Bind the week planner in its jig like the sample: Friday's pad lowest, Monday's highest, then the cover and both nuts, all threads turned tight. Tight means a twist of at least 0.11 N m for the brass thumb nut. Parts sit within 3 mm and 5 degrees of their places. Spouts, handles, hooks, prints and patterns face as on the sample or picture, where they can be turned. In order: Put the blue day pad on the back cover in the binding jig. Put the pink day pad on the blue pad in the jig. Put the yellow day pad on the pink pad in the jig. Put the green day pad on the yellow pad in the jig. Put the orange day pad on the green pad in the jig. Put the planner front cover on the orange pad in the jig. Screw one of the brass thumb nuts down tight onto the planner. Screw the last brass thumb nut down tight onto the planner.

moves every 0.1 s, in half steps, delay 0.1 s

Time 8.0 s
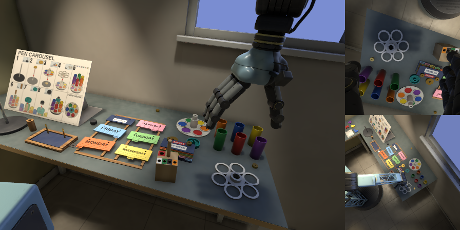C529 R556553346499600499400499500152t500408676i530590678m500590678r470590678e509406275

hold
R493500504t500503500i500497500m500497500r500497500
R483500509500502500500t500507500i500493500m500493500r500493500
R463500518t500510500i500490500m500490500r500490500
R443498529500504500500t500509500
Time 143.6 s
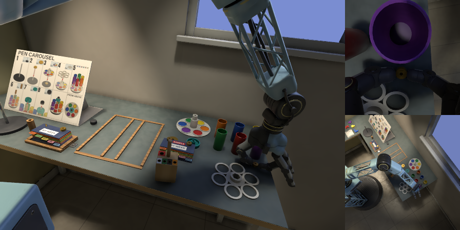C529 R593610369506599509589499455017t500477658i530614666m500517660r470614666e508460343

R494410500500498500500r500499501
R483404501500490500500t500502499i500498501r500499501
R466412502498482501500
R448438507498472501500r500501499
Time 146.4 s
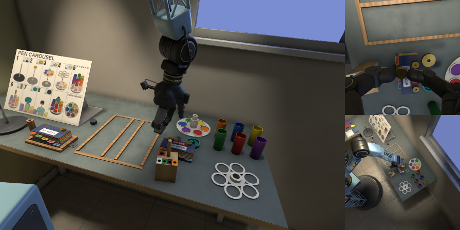C529 R500586381491599504529498596017t500477658i530610668m500517660r470611668e471418327

R428500510500462500500
R431500509499462502500
R429500508499462502500
R428500510500462500500
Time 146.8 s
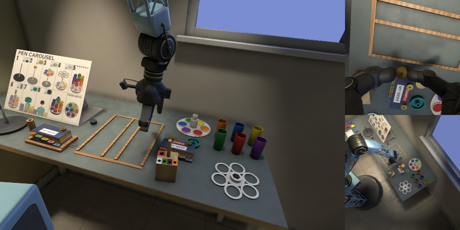C529 R485586382490599501501499600017t500477658i530610668m500517660r470611668e466417328

R428498510500462500500
R426500509500462500500
R428500510500462500500
R428500510500462500500
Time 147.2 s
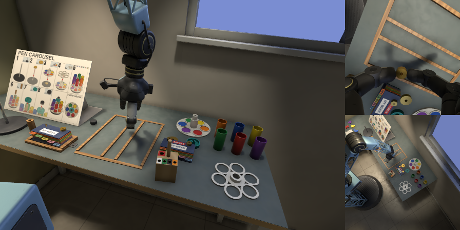C529 R469586384490599499472499596017t500477658i530610668m500517660r470611668e460417329

R428500510500462500500
R428500510500462500500
R428500510500462500500
R429500508500462500500
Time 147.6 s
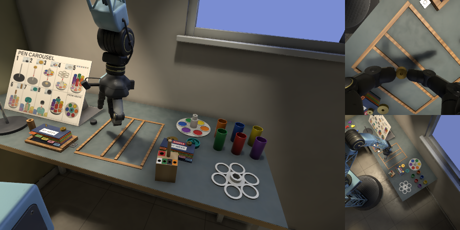C529 R454586387491600496446499584017t500477658i530610668m500517660r470611668e453418331

R429500508499462502500
R429498508500462500500e464506508
R428498510500462500500e460506507
R426498511500462500500
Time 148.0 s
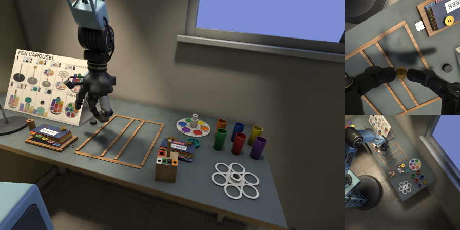C529 R439586388493599493424499565017t500477658i530610668m500517660r470611668e446419332

R428500510500462500500
R431500509500464500500
R427500508500464500500
R427500508500462500500
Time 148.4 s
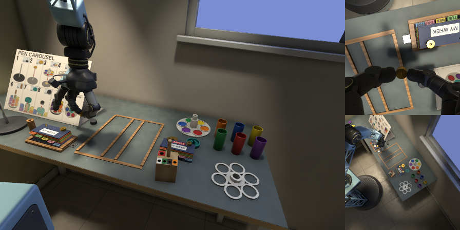C529 R423586390495599491409499542017t500477658i530610668m500517660r470611668e439421334

R428500510501462502500
R428500510501462502500
R428500510500462500500
R427500508500462500500
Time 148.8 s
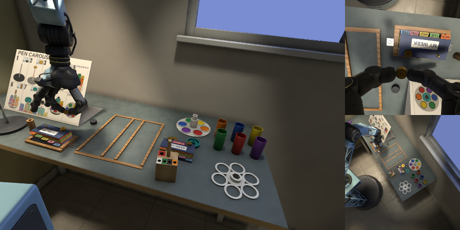C529 R408586393497599490401498514017t500477658i530610668m500517660r470611668e433423336

R433500507500464500500
R459500505500478500500
hold
hold
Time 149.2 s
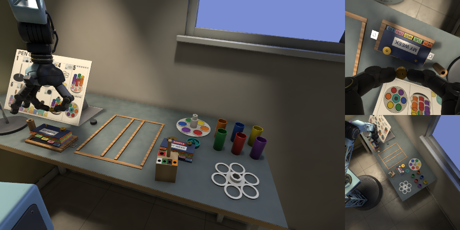C529 R396587394500599490400499493017t500477658i530610668m500517660r470611668e429426338

hold
hold
R474510503500486500500
R452522507500474500500
